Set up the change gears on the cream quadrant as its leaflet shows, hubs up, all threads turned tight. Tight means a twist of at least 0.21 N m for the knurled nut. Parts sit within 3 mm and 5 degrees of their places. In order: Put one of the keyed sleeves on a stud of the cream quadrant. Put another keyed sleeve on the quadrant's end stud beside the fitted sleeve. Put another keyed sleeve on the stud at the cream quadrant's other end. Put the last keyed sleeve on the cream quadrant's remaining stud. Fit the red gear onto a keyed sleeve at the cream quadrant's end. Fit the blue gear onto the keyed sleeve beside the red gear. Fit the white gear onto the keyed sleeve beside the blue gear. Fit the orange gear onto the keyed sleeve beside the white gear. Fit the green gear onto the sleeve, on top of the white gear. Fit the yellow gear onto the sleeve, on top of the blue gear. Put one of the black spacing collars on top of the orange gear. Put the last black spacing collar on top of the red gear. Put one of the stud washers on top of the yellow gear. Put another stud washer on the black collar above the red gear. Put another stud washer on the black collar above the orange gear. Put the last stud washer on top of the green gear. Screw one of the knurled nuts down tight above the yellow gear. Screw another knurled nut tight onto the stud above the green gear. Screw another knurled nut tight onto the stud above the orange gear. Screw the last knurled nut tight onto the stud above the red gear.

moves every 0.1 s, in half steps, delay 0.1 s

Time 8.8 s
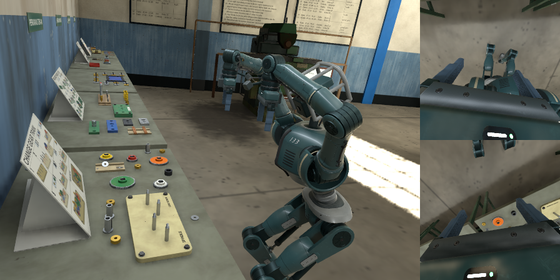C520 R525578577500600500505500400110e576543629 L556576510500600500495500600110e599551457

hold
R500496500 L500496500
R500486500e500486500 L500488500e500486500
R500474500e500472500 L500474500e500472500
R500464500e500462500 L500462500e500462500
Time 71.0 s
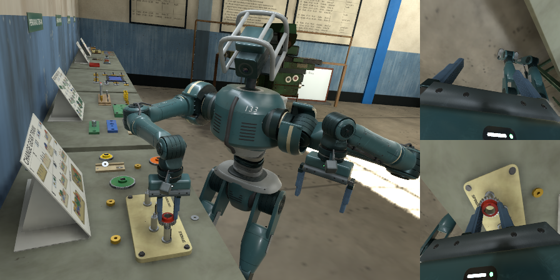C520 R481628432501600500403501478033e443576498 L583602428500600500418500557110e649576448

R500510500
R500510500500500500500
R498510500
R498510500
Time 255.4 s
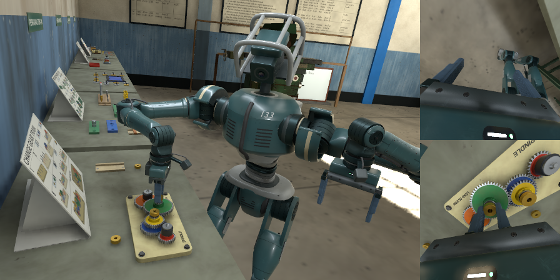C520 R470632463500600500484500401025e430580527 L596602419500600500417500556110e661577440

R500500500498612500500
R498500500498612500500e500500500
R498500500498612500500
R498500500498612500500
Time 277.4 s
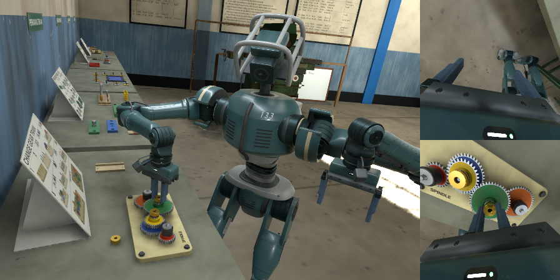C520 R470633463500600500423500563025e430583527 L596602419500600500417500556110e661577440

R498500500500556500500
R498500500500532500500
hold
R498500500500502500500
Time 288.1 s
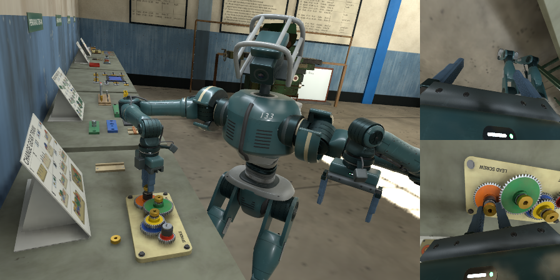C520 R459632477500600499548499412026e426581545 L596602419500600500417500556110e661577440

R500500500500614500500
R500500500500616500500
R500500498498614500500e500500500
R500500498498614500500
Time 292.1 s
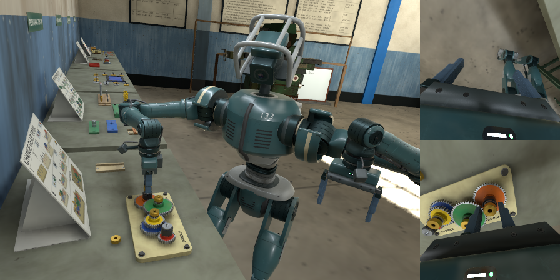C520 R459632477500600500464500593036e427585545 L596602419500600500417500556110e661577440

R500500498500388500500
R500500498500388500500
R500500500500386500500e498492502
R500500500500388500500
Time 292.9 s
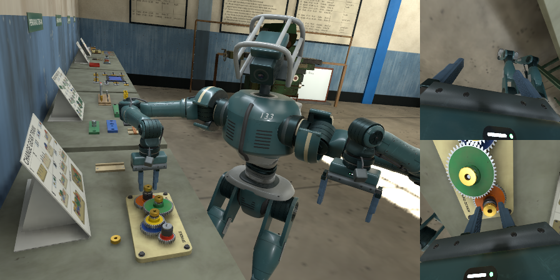C520 R459632477499600499418499442036e426583545 L596602419500600500417500556110e661577440

R500500500500388500500e500492500
R500500500502388500500
R500500500502388500500
R500500500500388500500
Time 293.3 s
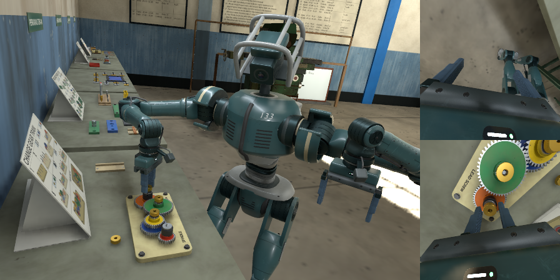C520 R459632477500600500491500400036e426582545 L596602419500600500417500556110e661577440

R500500500500388498500
R500500500500388500500
R500500500500406500479
R500500500500448500500
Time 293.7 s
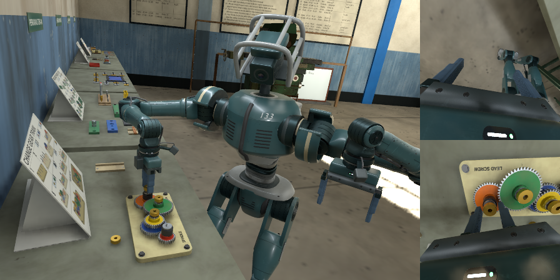C520 R459632477500600499559499419036e426582546 L596602419500600500417500556110e661577440

hold
hold
R500500500500518500500e500490498
R500500500500562500500
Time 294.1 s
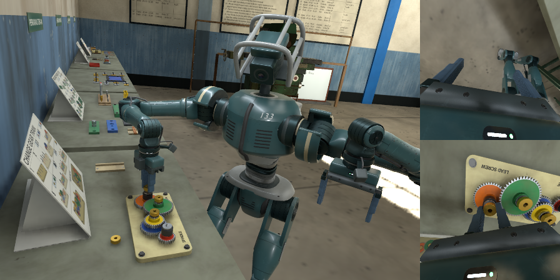C520 R459632477500600499566499425026e426581546 L596602419500600500417500556110e661577440

R500500500500598500500
R500500500500610500500
R500500500500612500500
R500500500500612500500
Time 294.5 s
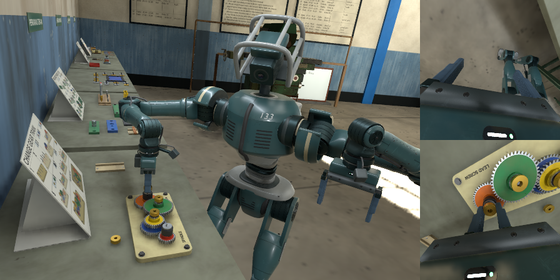C520 R459632477500600499504499400026e426582546 L596602419500600500417500556110e661577440

R500500500500614500500
R500500500500614500500
R500500500500612500500e500500500
R500500498500612500500
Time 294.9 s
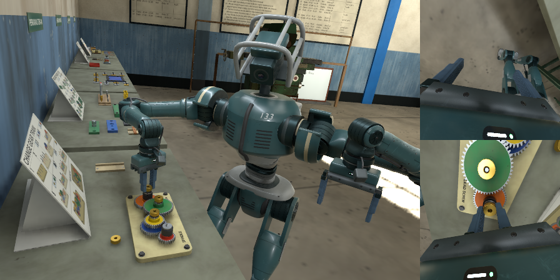C520 R459632477500600500420500440026e426583545 L596602419500600500417500556110e661577440

R500500498500612500500
R500500500498612500500
R500500500498614500500e499498504
R500500500500612500500
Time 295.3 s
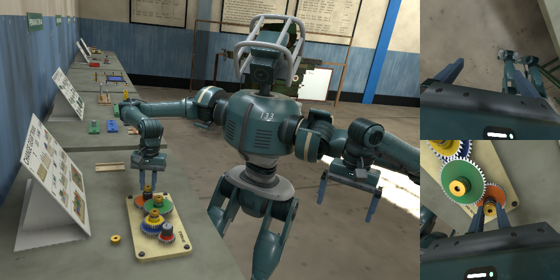C520 R459632477500600499402500522025e426583545 L596602419500600500417500556110e661577440

R500500500500612500500
R500500500500612500500
R500500500500612500500
R500500500500612500500
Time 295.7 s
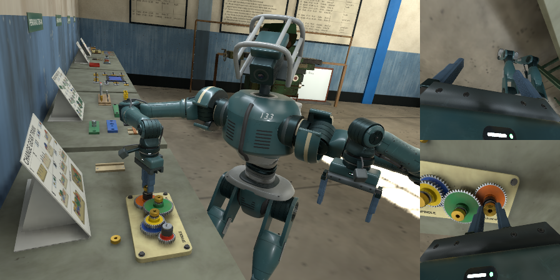C520 R459632477500600500443500582025e427584545 L596602419500600500417500556110e661577440

R500500500500612500500
R500500500500612500500e500498500
R500500500500612500500
R500500500498612500500
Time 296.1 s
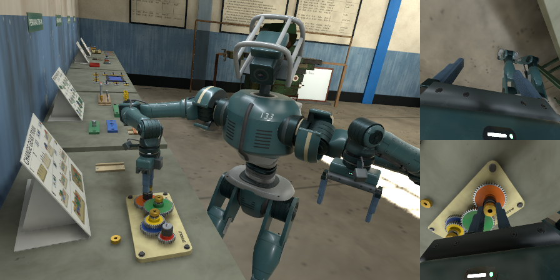C520 R459632477500600500535500594025e427585545 L596602419500600500417500556110e661577440

R500500500500594500500
R500500500500550500500
hold
R500500498500502500500
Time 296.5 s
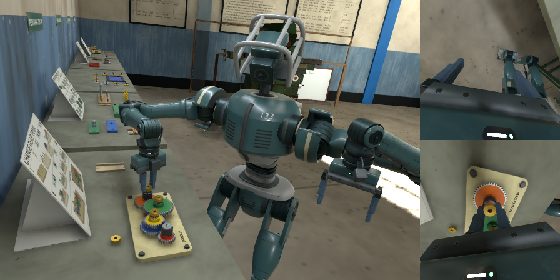C520 R459632477500600500571500570025e427585545 L596602419500600500417500556110e661577440

hold
hold
R500500500500500500510
hold
hold
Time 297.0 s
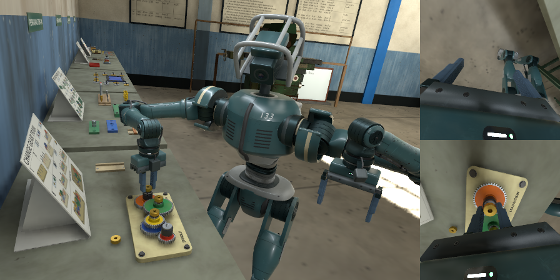C520 R459632477500600500572500570035e427585545 L596602419500600500417500556110e661577440

R500500500
R500500500500482500500
R500500500500438500500
R500500500500402500500
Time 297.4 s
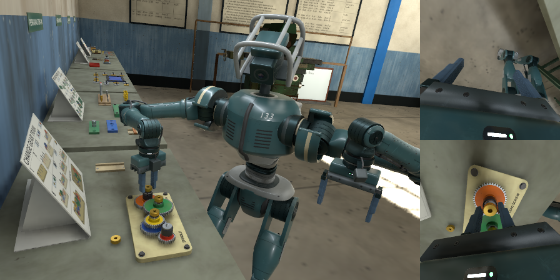C520 R459632477500600500555500583035e427585545 L596602419500600500417500556110e661577440

R500500500500390500500e498488500
R500500500500388500500
R500500500500388500500
R500500500500388500500
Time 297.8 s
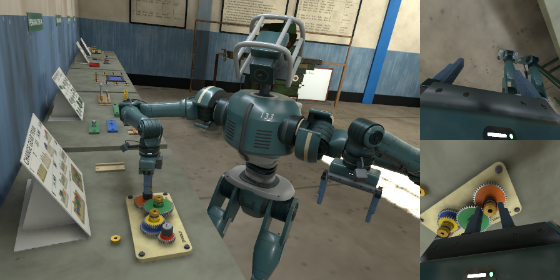C520 R459632477500600500484500599035e427584545 L596602419500600500417500556110e661577440

R500500500500388500500
R500500500500388500500
R500500500500388500500
R500500500500388500500
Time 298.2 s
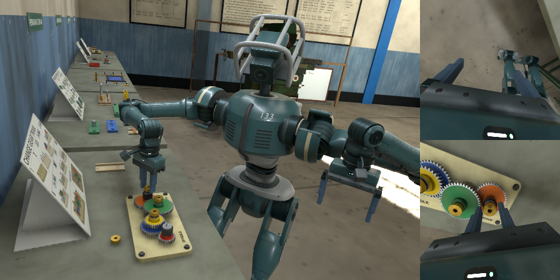C520 R459632477500600500410500544035e427584545 L596602419500600500417500556110e661577440

R500500500500388500500e498490502
R500500500500388500500
R500500500500388500500
R502500500500388500500
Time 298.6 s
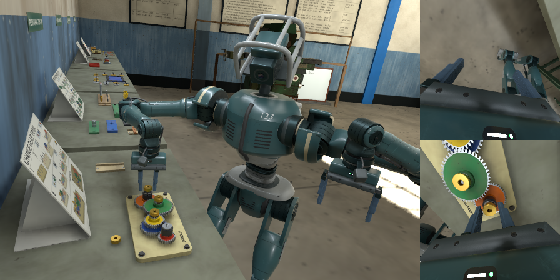C520 R459632477500600499408500461035e426582545 L596602419500600500417500556110e661577440

R500500500500388500500
R500500500500388500500
R500500500500388500500
R500500500500388500500e501492496
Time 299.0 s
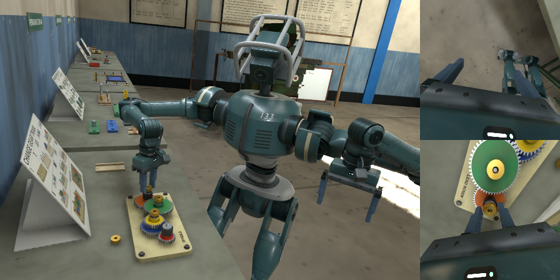C520 R459632477500600499459499409035e426583546 L596602419500600500417500556110e661577440

R500500500500388500500
R500500500500388500500
R500500500502388500500
R500500500502406500480
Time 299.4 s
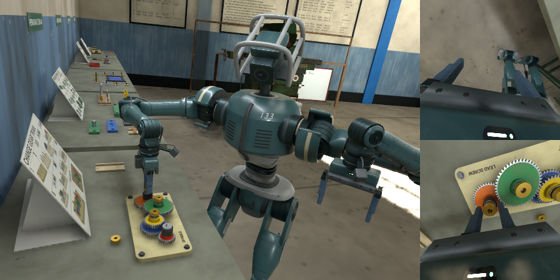C520 R459632477500600500552499415035e426582545 L596602419500600500417500556110e661577440

R500500500500450500500
R500500500
hold
R500500500500518500500
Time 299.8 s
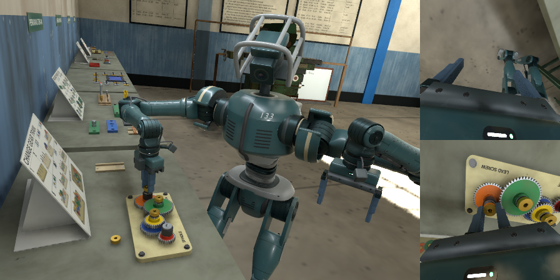C520 R459632477501600500570499428025e426582545 L596602419500600500417500556110e661577440

R500500500500562500500
R500500500500598500500e500496500
R500500500500610500500
R500500500500612500500
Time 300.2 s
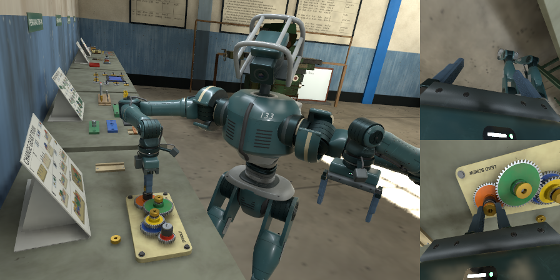C520 R459632477501600500514500401025e426581545 L596602419500600500417500556110e661577440

R500500500500612500500
R500500500500612500500
R500500500500612500500
R500500500500612500500
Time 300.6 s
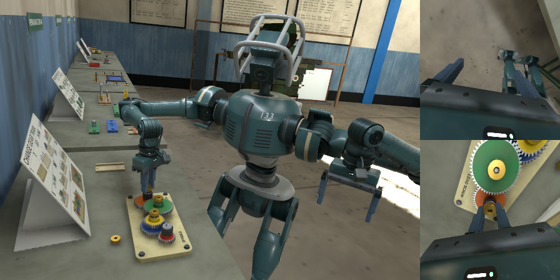C520 R459632477500600499434500425025e426583546 L596602419500600500417500556110e661577440

R500500500500612500500e500496498
R500500500500612500500
R500500500500612500500
R500500500500614500500
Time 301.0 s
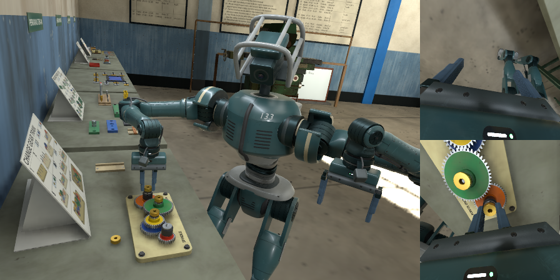C520 R459632477500600499400500500025e426583545 L596602419500600500417500556110e661577440

R500500500500612500500
R500500500500612500500
R500500500500612500500
R500500500500612500500e500498500
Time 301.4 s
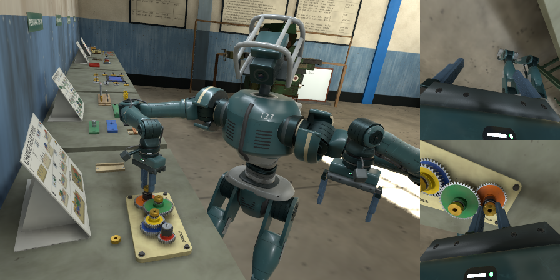C520 R459632477500600500427500569025e427584545 L596602419500600500417500556110e661577440

R500500500500612500500
R500500500500614500500
R500500500500612500500
R500500500500612500500
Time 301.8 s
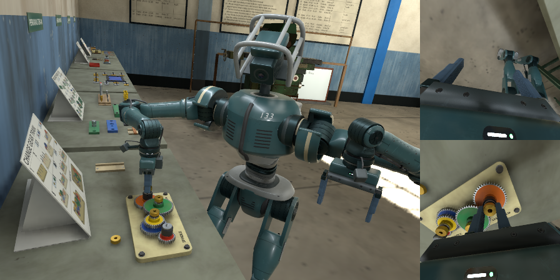C520 R459633477500600500515500599025e427585545 L596602419500600500417500556110e661577440

R500500500500612500500
R500500500500594500500
R500500500500550500500
R500500500500514500500
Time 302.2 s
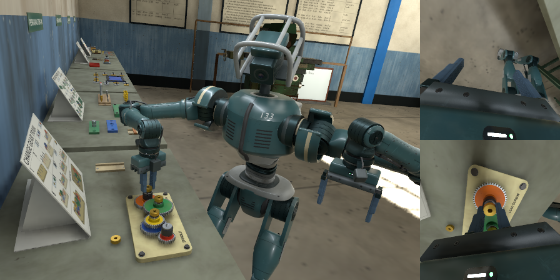C520 R459633477500600500571500570025e427586545 L596602419500600500417500556110e661577440

hold
hold
R500500500500500500510
hold
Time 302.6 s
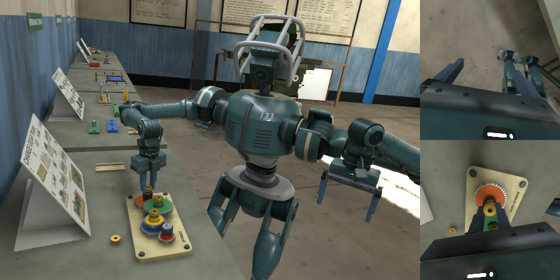C520 R459633477500600500572500570026e427586545 L596602419500600500417500556110e661577440

hold
hold
R500500500500482500500e498494502
R500500500500438500500
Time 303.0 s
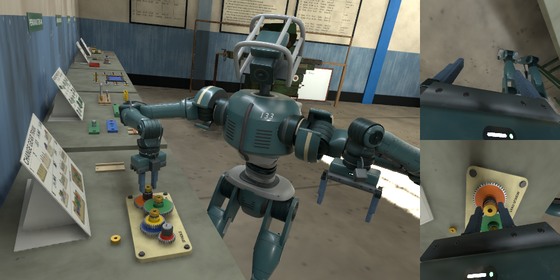C520 R459633477500600500568500574035e427585545 L596602419500600500417500556110e661577440

R500500500500402500500
R500500500500390500500
R500500500500388500500
R500500500500388500500e498488500
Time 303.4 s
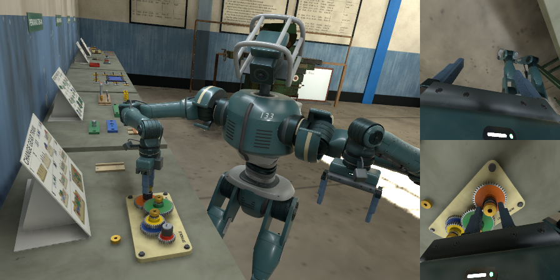C520 R459633477500600500506500600035e427585545 L596602419500600500417500556110e661577440

R500500500500388500500
R500498500500390500500
R500500500500388500500
R500500500500388500500
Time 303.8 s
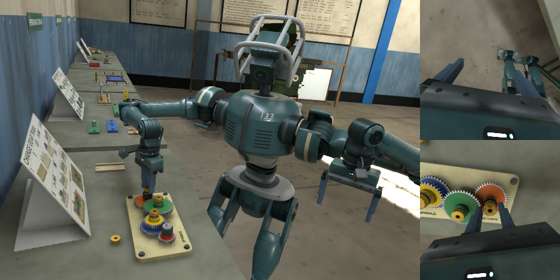C520 R459632477500600500429500570035e426584545 L596602419500600500417500556110e661577440

R500500500500388500500
R500500500500386500500
R500500500500386500500
R500500500500390500500e500494500
